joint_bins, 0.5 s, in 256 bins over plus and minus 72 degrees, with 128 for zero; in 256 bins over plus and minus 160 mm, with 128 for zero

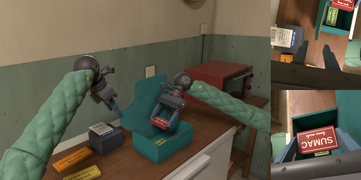R joints 32 50 -20 114 -85 85 -42, 701 -273 148, 8 70 -71, 99 -12 0, 89. L joints 74 20 -60 92 -91 91 -30, 804 -96 240, -7 -45 -89, -99 13 1, 36. Torso joints 667. Base. Camera 230 390 594, 64 -69 -35, -74 -67 -3

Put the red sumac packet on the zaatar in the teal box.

126 128 127 127 126 126 126 201 128 128 128 128 128 128 128 83 128 128 128 128
